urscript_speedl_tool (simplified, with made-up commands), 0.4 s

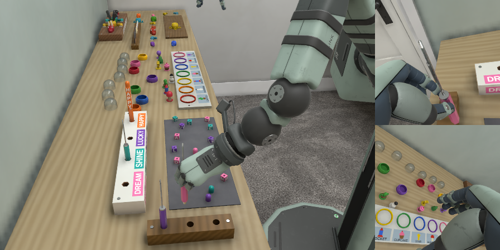R 84 269 1215, 0 100 0, -89 0 46, 81, tips 13 -10 103, 18 89 104, 3 90 105, -11 90 102. L -10 455 497, -29 86 41, 81 0 58, 2, tips 12 -29 105, 14 -50 106, 6 -38 54, -9 -35 48. Base. Camera 600, -1 54 84, 100 1 0

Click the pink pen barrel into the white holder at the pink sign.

right: speedl(in_tool([-0.003, 0.002, 0.002, 0.00, 0.00, 0.00]), a=5)
right: rq_move(0)
right: set_thumb([0.000, 0.000, 0.000])
right: set_index([0.000, 0.000, 0.000])
right: set_middle([0.000, 0.000, 0.000])
right: set_ring([0.000, 0.000, 0.000])
left: speedl(in_tool([0.168, -0.057, 0.115, 0.00, 0.00, 0.00]), a=5)
left: rq_move(255)
left: set_thumb([0.002, 0.003, 0.002])
left: set_index([0.000, 0.000, 0.000])
left: set_middle([0.000, 0.000, 0.000])
left: set_ring([0.000, -0.002, 0.000])
set_base([0.000, 0.000, 0.000])
